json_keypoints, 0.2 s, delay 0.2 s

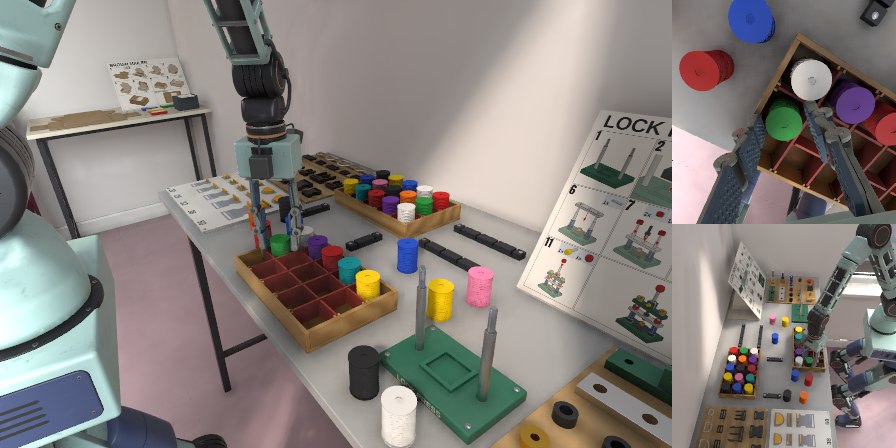R 368 203 841, 0 0 -100, 78 -63 0, 47. Base. Camera 168 -449 1184, 39 81 -43, 89 -46 -5
{"arm": {"points": [368.8, 202.5, 961.1, 342.2, 223.5, 841.3, 394.3, 181.7, 841.0]}, "base": [0.0, 0.0, 0.000]}

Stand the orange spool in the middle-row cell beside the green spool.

{"arm": {"points": [370.2, 208.6, 992.9, 340.2, 232.5, 873.1, 399.3, 185.0, 872.8]}, "base": [-0.1, 0.1, 0.000]}
